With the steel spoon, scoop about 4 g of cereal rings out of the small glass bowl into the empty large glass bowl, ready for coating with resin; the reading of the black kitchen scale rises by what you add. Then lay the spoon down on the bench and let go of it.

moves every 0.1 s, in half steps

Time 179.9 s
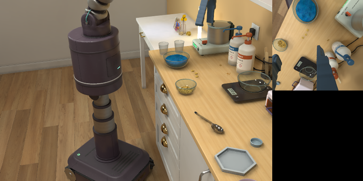C530 R587638665499600500556500583116e531549673

R497496499500500500460
R496500489499494503460
R492506475496488506460
R488516449492474512460
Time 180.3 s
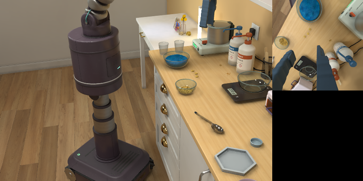C530 R586639661496600498550504586064e532551672

R482526421488460518460
R477536399485450523468e538556466
R477538393484446524500e539550478
R477538393483446526500e535550490
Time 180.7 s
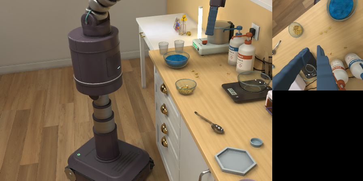C530 R582647640482597484513519597024e539561665

R478536390482446524500e529546493
R477536389480444525500e520544492
R477536389480442525500e511540489
R480534390480442525500e506536489
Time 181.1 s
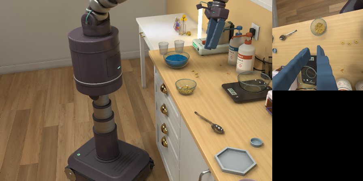C530 R577656616475590463467528590024e543570662

R482532389479442523500e497530488
R482532391481444523500e492524486
R482532391481444523500
R484532394481444523500
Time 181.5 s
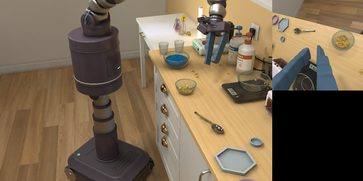C530 R574664592478579443429527565024e542577658

R486532394481442523500
R485534392482442524500
R485532392484442524500
R485528392484442524500
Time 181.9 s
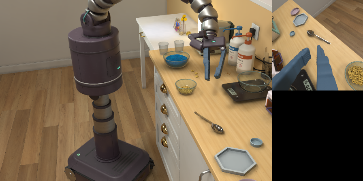C530 R571671568491568427405516526024e538583651

R484522394483442522500
R485520398485442521500
R486518400485442523500
R485530403485444523500
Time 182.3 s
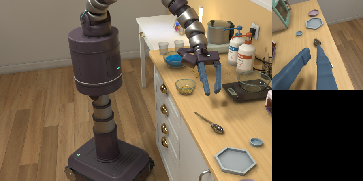C530 R568676544511559420401497484024e529589640

R486546406487446520500e437556413
R488556427490456517500e444560419
R489560451494468511500e449562432
R496546474495478504500
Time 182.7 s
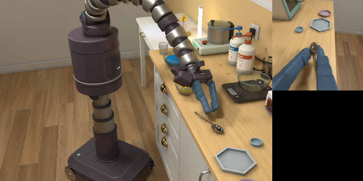C530 R566689529526556421411483458024e518601623

R496528491
R498512501
hold
R499496503
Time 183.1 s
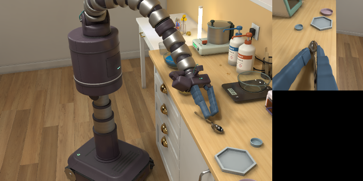C530 R566692529528555421412483456024e515606621

hold
R501496502
R503498501
R504502500
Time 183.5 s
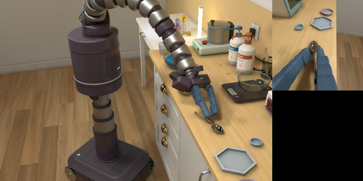C530 R567692529529555421412483456024e515606620

R506504500
R506504500
R506502498500498500500
R506504498
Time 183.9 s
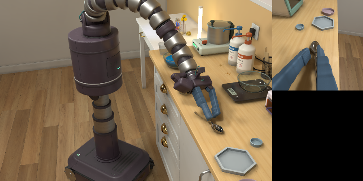C530 R568693528529555422412483455024e515608619

R504506499
R503506501
R501506504
R501506504
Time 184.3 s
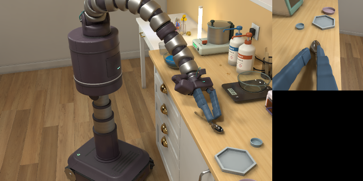C530 R569695528529555422412483455024e515610618

R499506503
R499504503
R499500503
R498500501
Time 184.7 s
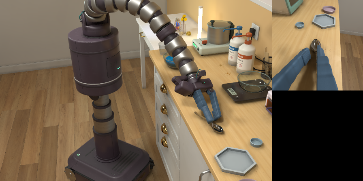C530 R569697528529555422412483455024e515611617

R498500501
R499500503
R499500503
hold
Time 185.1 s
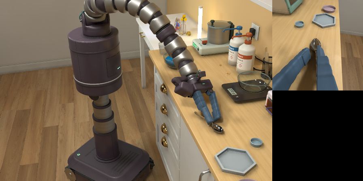C530 R569698528529555422412483455024e515612617

R500500500
R501500502
R499500503
R499500503
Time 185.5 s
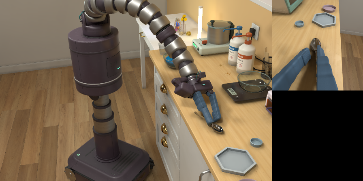C530 R569699527529555422412483455024e515613616

R499500503
R499500503
R499500503
R499502503
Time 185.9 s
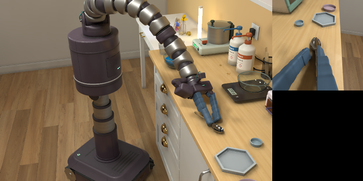C530 R569700527529555422412483455024e515614616

R499502503
R499496503
hold
hold
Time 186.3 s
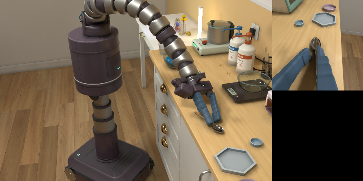C530 R569700528529555422412483455024e514614616

hold
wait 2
R504496505
R509496507
hold
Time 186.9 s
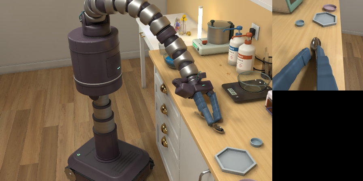C530 R570700528529555422412483455024e515614617

hold
hold
hold
R499494503
R499492503
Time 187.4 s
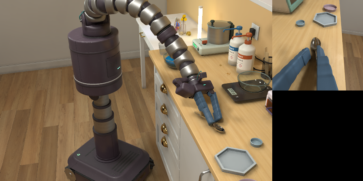C530 R570699528529555422412483455024e516614617

R499492503
hold
hold
R499496503500500500476
hold
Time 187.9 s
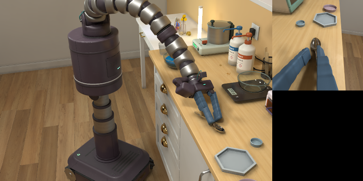C530 R570699528529555422412483455023e516613617

hold
R499496503
hold
hold
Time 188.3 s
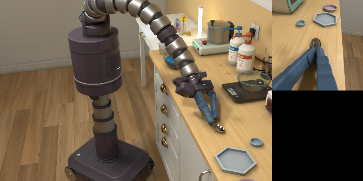C530 R570699528529555422412483455004e516613617

hold
hold
R499494503
R497488503
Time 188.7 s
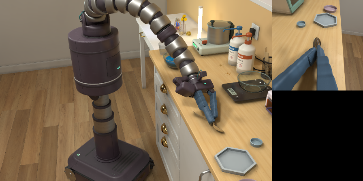C530 R571698529529555422412483455000e516613617

R499480503501498502500
R498456505503494503500
R494442513509486505500
R490446519514480507500
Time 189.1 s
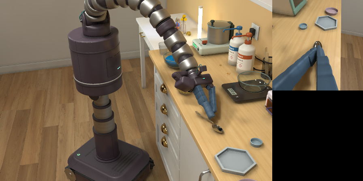C530 R570691530533558425415483450000e515603619

R494468513
R498490505
hold
hold
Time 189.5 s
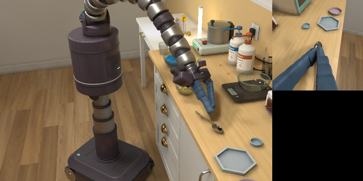C530 R570687531535562430419483444000e514597619

hold
R497498499497502499524
R499502496492504497500
R498508494487508494500
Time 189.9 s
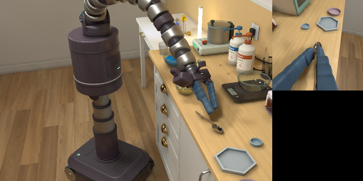C530 R570688530535560428418483446020e514600619

R497512493484512491500
R500514494482512488500
R500512494480510488500e495564504
R498506494484508491500e501548502
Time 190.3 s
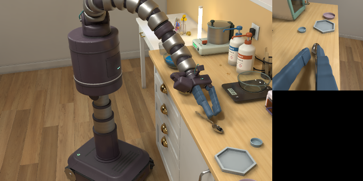C530 R569691528532548418412482455024e513611621

R499504498489506494500
R498500501
hold
hold
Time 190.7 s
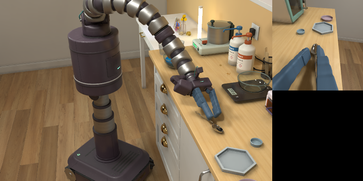C530 R569692528531544415411483459024e513615621

hold
hold
R499500503e507504495
R499506503e507508495
R501508502e507508497
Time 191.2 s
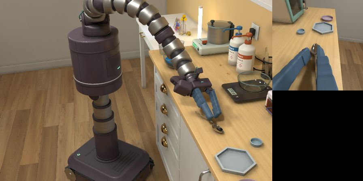C530 R569693528531543415411483459024e513616621

R500508504498498501500e507510497
R500506504
R499506503
R499506503
